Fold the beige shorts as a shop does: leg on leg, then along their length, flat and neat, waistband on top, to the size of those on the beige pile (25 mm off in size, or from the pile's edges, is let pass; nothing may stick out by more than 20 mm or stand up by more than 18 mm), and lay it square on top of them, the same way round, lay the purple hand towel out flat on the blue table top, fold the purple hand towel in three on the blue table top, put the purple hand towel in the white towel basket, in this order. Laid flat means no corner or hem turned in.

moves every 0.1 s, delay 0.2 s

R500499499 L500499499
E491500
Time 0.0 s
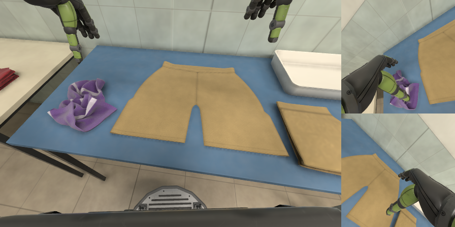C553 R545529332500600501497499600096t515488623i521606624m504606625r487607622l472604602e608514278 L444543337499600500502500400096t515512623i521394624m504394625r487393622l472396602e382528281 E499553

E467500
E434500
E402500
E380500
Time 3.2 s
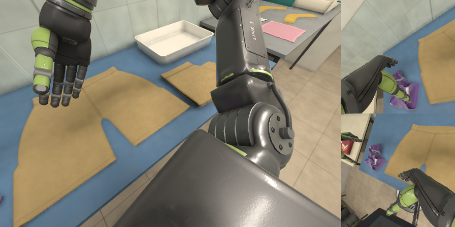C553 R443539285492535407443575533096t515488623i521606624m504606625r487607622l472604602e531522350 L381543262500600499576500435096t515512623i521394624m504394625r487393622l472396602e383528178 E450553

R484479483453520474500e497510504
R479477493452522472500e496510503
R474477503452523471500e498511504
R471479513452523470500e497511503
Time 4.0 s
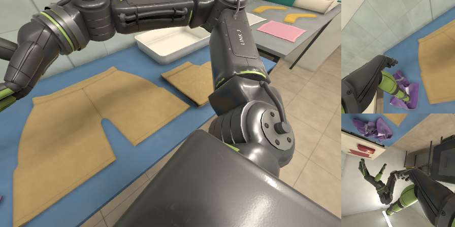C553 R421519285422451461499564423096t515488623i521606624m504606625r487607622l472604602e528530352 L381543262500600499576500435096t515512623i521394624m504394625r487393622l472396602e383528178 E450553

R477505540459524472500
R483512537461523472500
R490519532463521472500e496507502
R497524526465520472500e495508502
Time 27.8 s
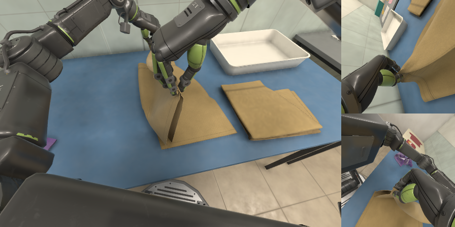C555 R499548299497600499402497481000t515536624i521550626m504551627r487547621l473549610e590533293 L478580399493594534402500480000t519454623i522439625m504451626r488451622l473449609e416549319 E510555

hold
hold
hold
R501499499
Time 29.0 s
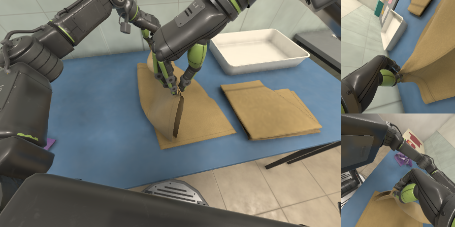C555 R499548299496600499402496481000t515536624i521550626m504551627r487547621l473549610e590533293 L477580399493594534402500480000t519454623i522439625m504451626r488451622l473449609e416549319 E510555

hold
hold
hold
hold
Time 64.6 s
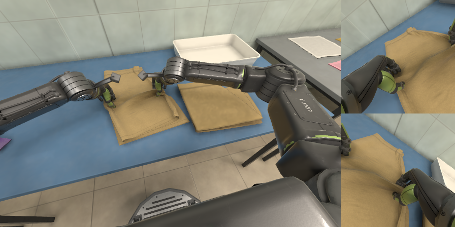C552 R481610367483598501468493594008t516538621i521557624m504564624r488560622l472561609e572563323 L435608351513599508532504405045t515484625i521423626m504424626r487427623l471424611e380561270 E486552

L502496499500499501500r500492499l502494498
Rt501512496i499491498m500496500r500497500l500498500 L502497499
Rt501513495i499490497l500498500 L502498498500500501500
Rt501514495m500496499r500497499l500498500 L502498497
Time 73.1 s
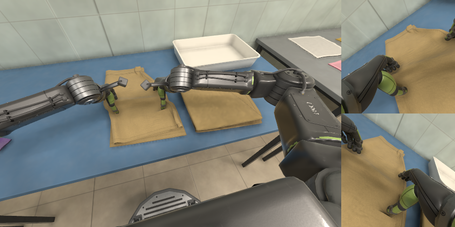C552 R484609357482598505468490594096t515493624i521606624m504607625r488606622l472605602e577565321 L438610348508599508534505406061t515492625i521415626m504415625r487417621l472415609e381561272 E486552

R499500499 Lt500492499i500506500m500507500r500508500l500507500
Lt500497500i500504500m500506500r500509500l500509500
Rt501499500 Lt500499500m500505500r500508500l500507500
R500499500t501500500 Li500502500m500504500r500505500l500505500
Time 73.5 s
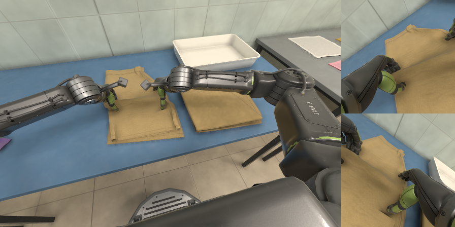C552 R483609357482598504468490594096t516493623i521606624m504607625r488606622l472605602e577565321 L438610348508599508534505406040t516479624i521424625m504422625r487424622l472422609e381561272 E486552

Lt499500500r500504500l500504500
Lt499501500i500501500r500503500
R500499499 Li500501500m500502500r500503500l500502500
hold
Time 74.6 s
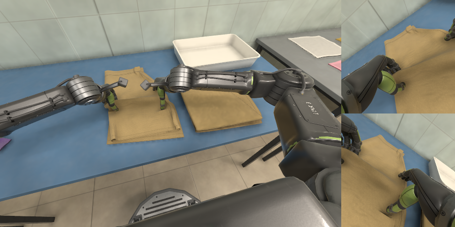C552 R483609357482598504468490594096t516493624i521606624m504607625r488606622l472605602e577565321 L437610348508599508534505406037t516479624i521427625m504427625r487432622l472431609e381561271 E486552

R500496500500501500500t499504502i500495501m500496500r500497500l500498501
R499492500499501499500t500509502i500492501m500488500r500488500l500491505e496492503
R499491500499501498500t500508501i500492501m500488500
R499493501499502498500t500504500i500495500m500495500r500492499l500493503
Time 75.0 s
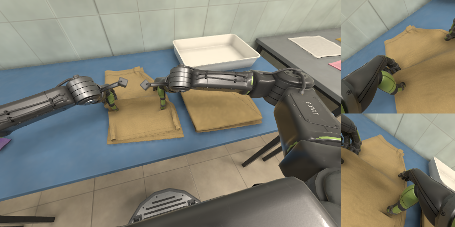C552 R483608358482598504469490595094t515494624i521602625m504604625r488604622l472603603e576563322 L437610348508599508534505406037t515479624i521427625m504427625r487432622l472431609e381561271 E486552

R499496501498502498500t500501499i500495500m500496500
R498498501498502499500t500508501i500495501r500495500l500496501
R498499502499503499500t500501500i500498500r500499500l500502499
R498499501499503498500t500499500
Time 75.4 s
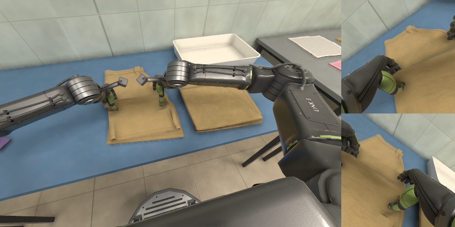C552 R483606358485599502471494595078t515501624i521594625m504594625r488594621l473592608e574561323 L438610348508599508534505406037t515479624i521427625m504427625r487432622l472431609e381561271 E486552

R499499501499503499500
R500501500499502499500r500501500
R500503499t500499500
R500505499
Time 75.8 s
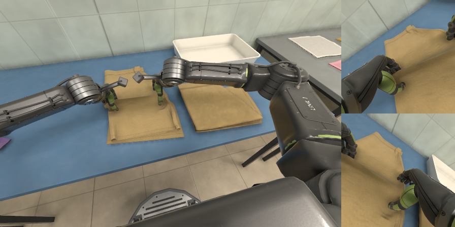C552 R482606359487599501475496597076t515502625i521593625m504593625r488593621l473591608e571561323 L438610348508599508534505406037t516479624i521427625m504427625r487432622l472431609e381561271 E486552

R500507499
R500508499 Lt500501500
R500506499
R501504499
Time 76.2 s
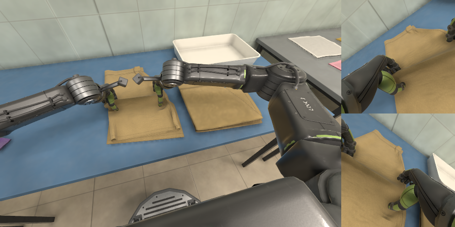C552 R482609359487599500475497597077t515501625i521593625m504593625r488593622l473591608e571563323 L438610348508599508534505406037t515479624i521427625m504427625r487432622l472431609e381561271 E486552

hold
hold
Rt500505500i500495500m500495500r500495500l499495501 Lt500499500i500501500m500502500
R500503499l499495501 L501501499501501500500t500490499i500506499m500504499
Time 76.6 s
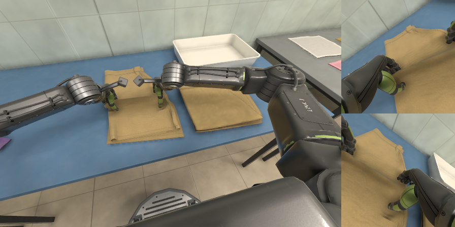C552 R482610359487599500475496597077t515501625i521593625m504593625r488593622l473591608e571563323 L437610349508599509534505406037t516479624i521427625m504427625r487432622l472431609e381561272 E486552

Ri500495500m500495500r500495500l499496500 Lt501480496i500511498m500507499
Rt500505500i500495500m500495500r500495500l499501499 Lt502473493i499514497m500509498r500502500l500501500
Rt500506500i500495500m500495500r500495500l499503498 Lt502478493i499512497m500509498r500504500l500503500
Ri500495500m500495500r500495500 L500500499500500501500t501485494i500510497m500508498r500505500l500505500
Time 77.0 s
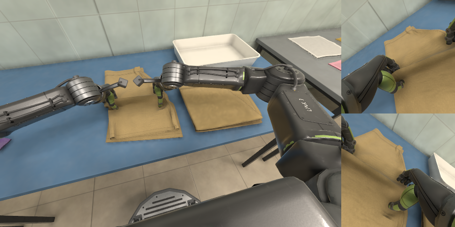C552 R482610359487599500475496597070t515503624i521587625m504588625r488587622l473582611e571563324 L438610349508599509533506406014t516464621i521437624m504433624r487433622l472431609e381562271 E486552

R501503499501500500500t500506500i500495500m500495500r500495500l499508498 Lt501488496i500510498m500508499r500505500l500506500
Rt499506500i500495500m500495500r500495500 Lm500507499
R502503499t499506500i500495500m500495500r500495500 Lt501487495i499511497m500507498r500505500l500504500
Rt499506500i500495500m500495500r500495500 L500500499500501500500t501485494i500512497m500508498r500505499l500504500
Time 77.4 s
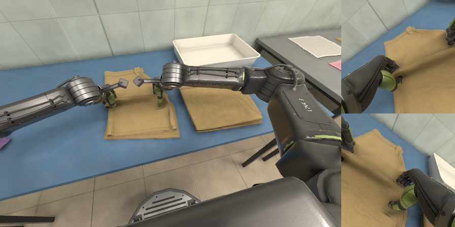C552 R482610359487599501475496597061t516506624i521581625m504583625r488580622l472588610e571563324 L438610349507599510533507406006t517459621i521439624m504438624r487438622l472437609e381562272 E486552

Rt499507500i500495500m500495500r500495500 Lt501484494r500505499
Ri500495500m500495500r500495500 Li500513496m500508498
R501503499501500500500t499507500i500495500m500495500r500495500 L500501499501500500500t501482492i499513495r500504500l501502500
Rt499501500i500495500m500495500r500495500 Li499514495m501509497r500505500l501502500
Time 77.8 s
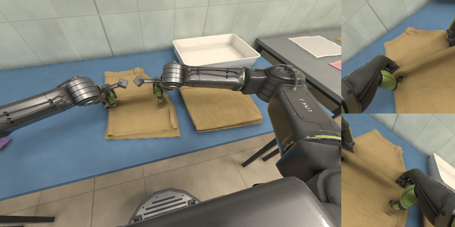C552 R482610359487599501475496597053t516509624i521575625m504579625r488575622l472590609e571563323 L438610349507599510532507405005t517460622i521440625m504440625r487441622l472441609e381561271 E486552

R501503499501500500500i500495500m500496500r500495500 Lt501481492l500502500
Ri500494500m500495500r500495500 L500501499
R502503499501500500500i500494500r500495500 Li499515495l500501500
Ri500494499m500496500r500495500 L500501499500500500500m500508497l500501500
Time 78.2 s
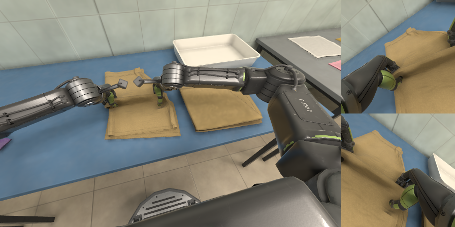C552 R482610359487599502475495597048t515509624i521569626m504574625r488569622l472590609e571563323 L438610349507599511532508405004t517460622i521440625m504441625r487443623l472443609e381562271 E486552

R502503498501500500500i500494499m500496500r500495500 Lr501504499
R501503498502500500500i500494500m500496500r500494500 L500501498500501500500t501479491m500509496l500501500
R501503499m500496500r500494500 Li499515494l500501500
Ri500496500m500496500r500494499
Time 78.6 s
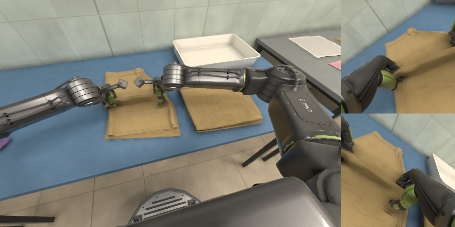C552 R482609359486599504475493597042t516509624i521562625m504569625r488564622l472590609e572563323 L438610349507599512531509405004t517461622i521441625m504441625r487444623l472444609e380562271 E486552

R501503499501500500500i500494499m500496500r500494499 L500501499500500500500l500501500
Ri500494500m500496500r500494499 Lr500504499
Rm500496500r500495500
R502503499502501500500i500495500m500496500r500495500 L500501499500500501500
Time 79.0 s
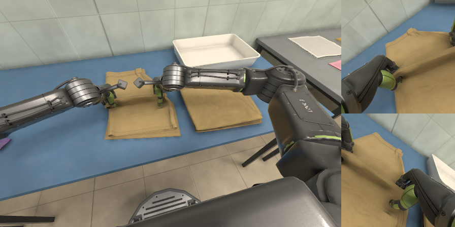C552 R482609359486599504475492596036t516509624i521557625m504564625r488557622l472590609e572564323 L438610349507599512530509405004t517460622i520441625m504441625r487444623l472445609e380562270 E486552

Ri500494499m500496500r500495500
R502504498501500500500i500494499m500495500r500494499 L500501498500500500500
Ri500495499m500495500r500494499
Ri500496499m500495500r500494499 L500501499500500500500
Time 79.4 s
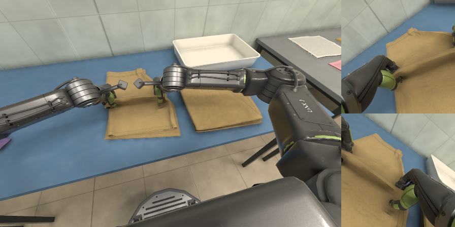C552 R482609359485599506475491596031t516509624i521551625m504559625r488553622l472590609e572564323 L438610349507599512530510405004t517460622i520441625m504442625r487444623l472445609e380562270 E486552

R501504499i500497499m500495500
Rm500495500
Rm500495500
Rm500495500
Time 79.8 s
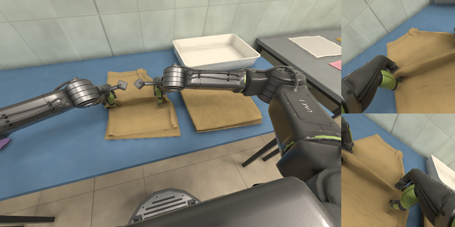C552 R482609359485599506475491596026t516509624i521547625m504553625r487548622l472590609e572564323 L438610349507599513530510405004t517460622i520441625m504442625r487444623l472445609e380562270 E486552

Rt499507501i500502501m500499500
Rt500519499i499496499m500497498
Rt501530495i498490495m501494496l501499500
Rt502536492i498485493m501491496
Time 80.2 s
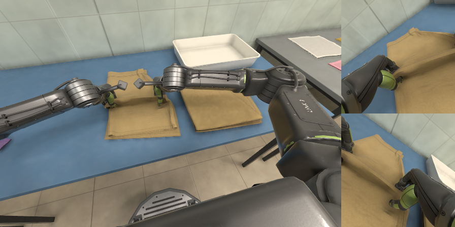C552 R482609359485599506475491596022t516512625i521548625m504550626r488547621l472590609e572564323 L437610349507599513530510405004t517460622i520441625m504442625r487444623l472445609e380562270 E486552

Rt502527492i499487493m501491496l500499500
Ri499487494m500492497l500498501
Rt502525492m500492496
hold
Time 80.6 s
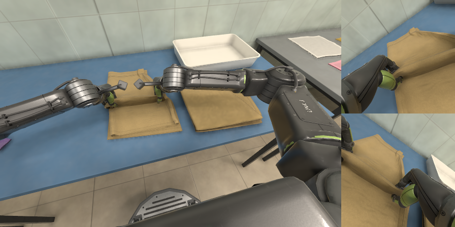C552 R482610359485599506475491596006t516525623i521545624m505547625r488547621l472589609e572564323 L438610349507599512530510405004t517460622i520441625m504442625r487445623l472445609e380562270 E486552

Rt502527491m500492496l500501500
hold
hold
Rt502528491
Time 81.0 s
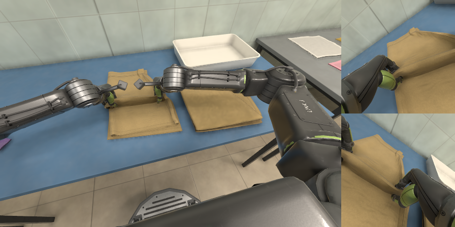C552 R482609359485599506475490596005t516525624i522545624m504547625r488547621l472588610e572564323 L438610349507599512530510405004t517460622i520441625m504442625r487445623l472445609e380562270 E486552

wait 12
R502503499 L500500499
R502502499
hold
R502501499 L500499499
hold
L500499499
R501501499
hold
hold
hold
hold
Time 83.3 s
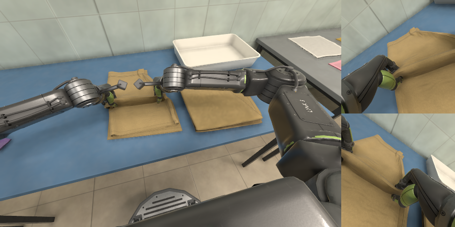C552 R482609359485599506475490596005t516526624i522545624m503547625r488547621l472588610e572564323 L437609348507599512530510405004t517460622i520441625m504442625r487445623l472445609e380562270 E486552

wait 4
R502499500 L501497499
R502497500 L501495499
R501494500 L501493500
R501491499 L500490499
R501486499 L500485499500501500500
R501482500e500488502 L501482499e499488500
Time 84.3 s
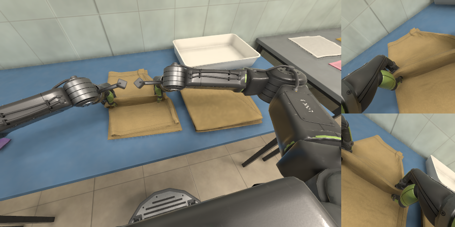C552 R482608359486599506475491596005t516526624i522545624m503547625r488547621l472588610e572563323 L438608348507599512530509405004t517460622i520441625m504442625r487445623l472445609e380560270 E486552

R500480500 L501480499
R500479500 L500479499500501500500
R500478500 L500478499
R500479500 L501479498
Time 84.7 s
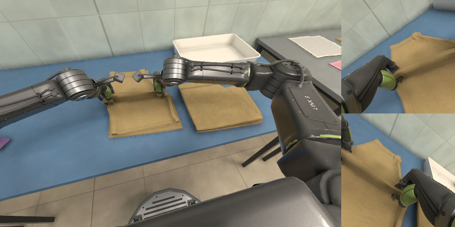C552 R482600359486599506475491596004t516526624i522545624m503546625r488547621l472588610e572558323 L438600348507599512529509405004t517460622i520441625m504442625r487445623l472445609e380556270 E486552

R500483500499500500500 L501483499500501500500
R501488500 L501489499
L500494499
Li500516494
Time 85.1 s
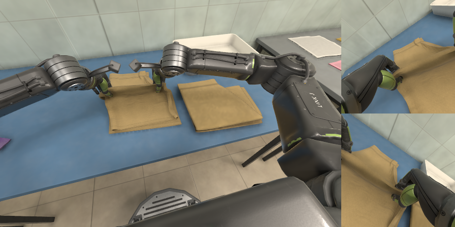C552 R482593359486599505475491597004t516526624i522545624m503546625r488547621l472588610e572555324 L438593348507599511527509404004t517460622i520441625m504442625r487445623l472445609e379553270 E486552

R500499499
hold
R500498499 Lt502478491m501509497
R500495499 L500496499
R500492499 L500492499l500501500
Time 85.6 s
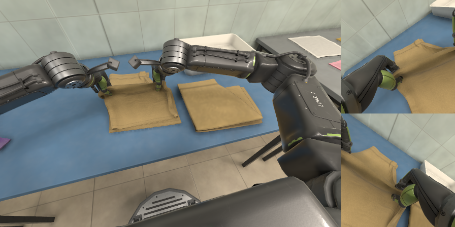C552 R482592359486599505475491597004t516526624i522545624m503546625r488547621l472588610e572555324 L438592348507599511527509404004t517460622i520441625m504442625r487445623l472445609e379553270 E486552

R501486499501500500500 L501485499t501478490i500517494m500510496r501503499
R501479499 L501479499501500500500t501477490
R501472500 L501473499r500504499l500501500
R500469500501500500500e497482501 L500469499i499518493r500504499e502482501
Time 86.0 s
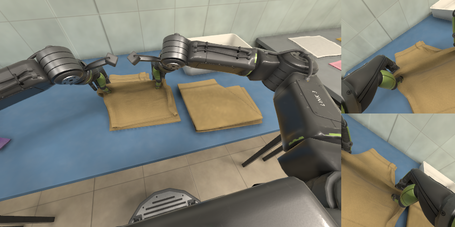C552 R482586359486599506475491596004t516526624i522545624m503546625r488547621l472588610e572552324 L438586348507599512527510404004t517460623i521441626m504442626r487446623l472446609e380550270 E486552

R500467500 L500467499501500500500t501476489m501510495l500501500
R500467500501500500500 L500467499501500501500
R500467500 L501467499
R500467500501500500500 L501467499501500500500
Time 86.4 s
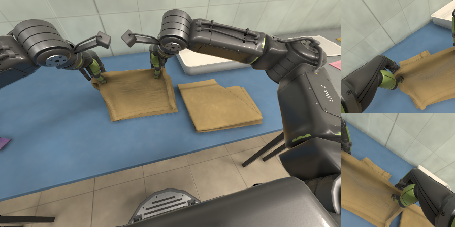C552 R482573360486599507475489596004t516526624i522545624m503546625r488547621l472588610e570545324 L438573348507599513527511404004t518461623i523441626m504442626r487447623l472447609e380544271 E486552

R501467500 L500467499
R500467499501500500500 L500467499501500500500
R500468499e496482498 L501467499501501501500
R500468500501500501500 L501467499
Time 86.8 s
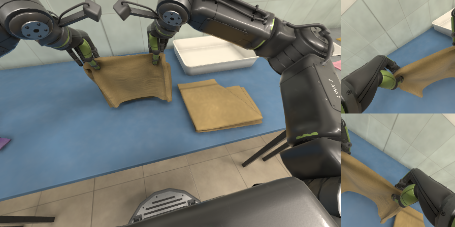C552 R482559360486599508475488596004t516526624i522545624m503546625r488547621l472588610e568539324 L438559348507599514527512405004t518461623i523442626m504442626r487447623l472447609e382538271 E486552

R501470500 L500470499501500500500
R501473500501500500500 L501473499
R500477499 L501477499501500500500e504487500
R501480500501500500500 L500480499
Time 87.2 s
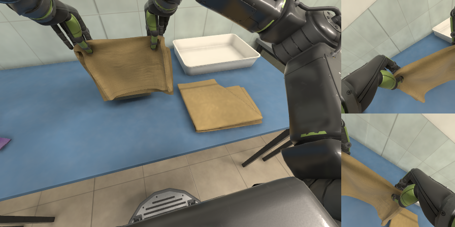C552 R482547360485598509475487596004t516526624i522545624m503546625r488547621l472588610e566532323 L438546348507599515527513404004t518461623i523441626m504442626r487447623l472447609e384532272 E486552

R501484499 L500484499501500501500
R500487499 L501487499
R500491499 L501491499
R501494499 L500494499
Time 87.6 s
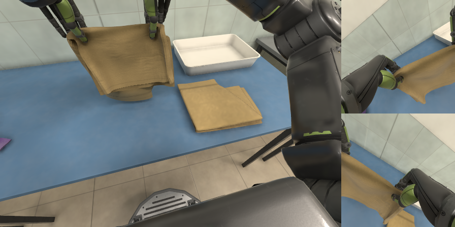C552 R482540360485598510475486596004t516526624i522545624m503546625r488547621l472588610e565529322 L438540348506599516527514405004t518461623i523441626m504442626r487447623l472447609e386528272 E486552

R501496499
hold
hold
hold
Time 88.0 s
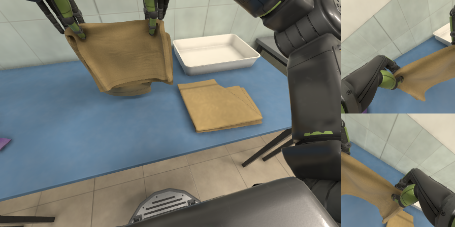C552 R482539360485598510475486596004t516526624i522545624m503546625r488547621l472588610e565528322 L438539348506599516527514405004t518461623i523441626m504442626r487447623l472447609e386527272 E486552

hold
hold
hold
hold
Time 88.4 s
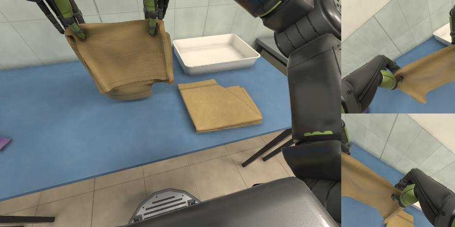C552 R482539360485598510475486596004t516526624i522545624m503546625r488547621l472588610e565528322 L438539348506599516527514405004t518461623i523441626m504442626r487447623l472447609e386527272 E486552

hold
hold
hold
hold
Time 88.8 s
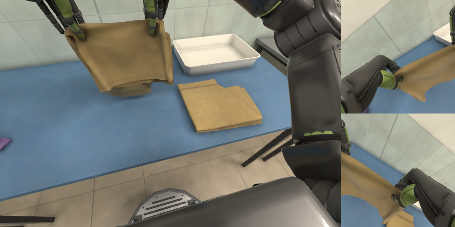C552 R482539360485598510475486596004t516526624i522545624m503546625r488547621l472588610e565528322 L438539348506599516527514405004t518461623i523441626m504442626r487447623l472447609e386527272 E486552

hold
hold
hold
hold
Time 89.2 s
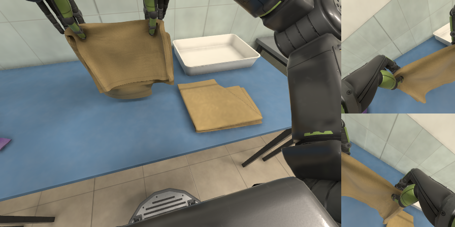C552 R482539360485598510475486596004t516526624i522545624m503546625r488547621l472588610e565528322 L438539348506599516527514405004t518461623i523441626m504442626r487447623l472447609e386528272 E486552

hold
hold
hold
hold
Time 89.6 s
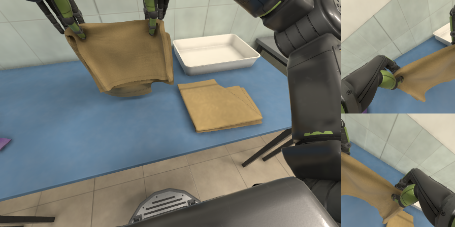C552 R482539360485598510475486596004t516526624i522545624m503546625r488547621l472588610e565528322 L438539348506599516527514405004t518461623i523441626m504442626r487447623l472447609e386527272 E486552

hold
hold
R500498499501500500500 L501498498501500500500
R501498499502500501500 L501498498502500500500
